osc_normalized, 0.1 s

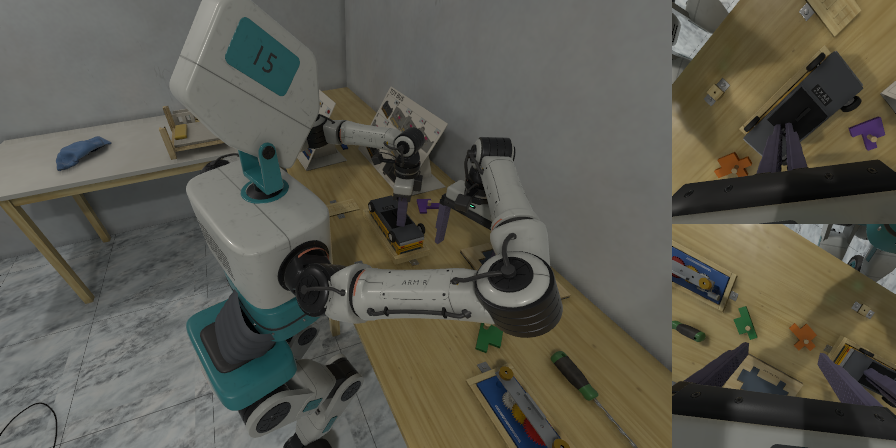R 400 -299 934, 0 0 -100, 0 100 0, 128. L 457 -54 848, 0 0 -100, 81 58 0, 8. Base. Camera -156 -571 1506, 44 62 -65, 79 -61 -5

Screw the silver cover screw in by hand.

[0.000, 0.000, 0.000, 0.000, 0.000, 0.000, -1.00, 0.000, 0.000, 0.000, 0.002, 0.002, -0.005, 0.64, 0.000, 0.000, 0.000]
